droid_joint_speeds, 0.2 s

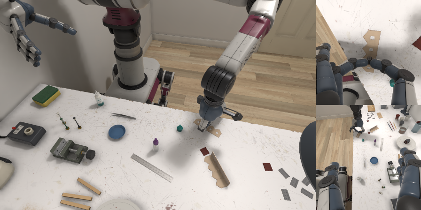R joints 161 0 10 114 -109 52 138, 506 6 329, 6 81 -58, 100 -5 3, 126, tips 0 -75 145, 23 74 147, 0 74 147, -23 74 147. L joints 100 76 63 101 86 73 2, 442 480 22, -13 6 -99, 90 -41 -14, 3, tips 0 13 129, 23 -84 143, 0 -8 131, -23 -82 143. Torso joints 179. Camera 884 408 588, -64 -18 -75, -26 97 -1

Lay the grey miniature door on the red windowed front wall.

[0.00, 0.00, 0.00, 0.00, 0.00, 0.00, 0.00, 0.00, 0.000, 0.000, 0.000, 0.000, 0.000, 0.000, 0.000, 0.000, 0.000, 0.000, 0.000, 0.000, -0.07, -0.03, -0.04, -0.06, -0.02, -0.11, -0.02, 1.00, 0.000, 0.000, 0.000, 0.000, 0.000, 0.000, 0.000, 0.000, 0.000, 0.000, 0.000, 0.000, 0.000]
